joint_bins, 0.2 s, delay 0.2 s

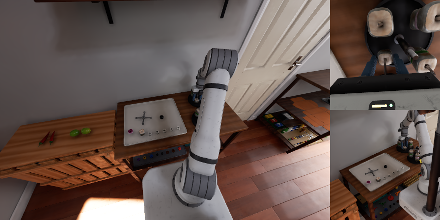R joints 26 40 89 0 51 -22, 596 -262 919, 0 0 -100, -7 -100 0, 42. Torso joints 497. Base. Camera 1 133 1527, 65 -14 -74, -22 -98 0

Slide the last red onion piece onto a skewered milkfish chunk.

123 114 132 128 138 132 98 128 128 128 128
